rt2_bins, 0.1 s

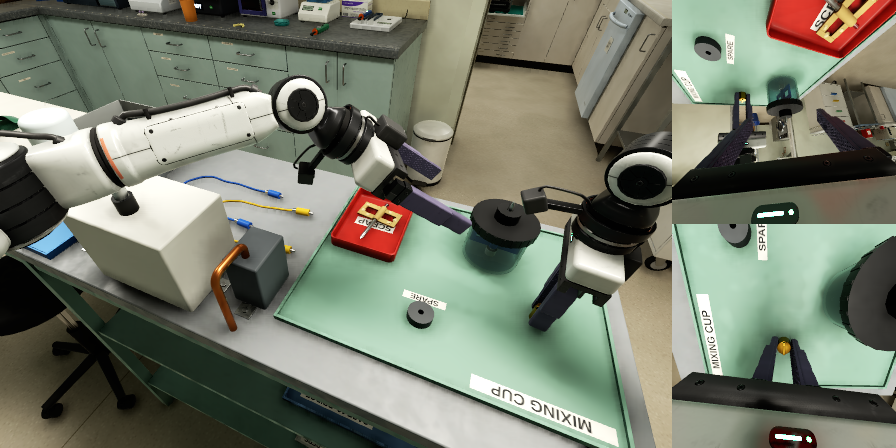R 472 -252 23, 0 0 -100, 93 -37 0, 23. L 569 -85 155, 21 -79 -57, 97 25 0, 120. Camera 152 13 463, 72 12 -68, 16 -99 0

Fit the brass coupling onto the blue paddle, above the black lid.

0 128 128 139 128 128 128 254 128 128 128 128 128 128 17
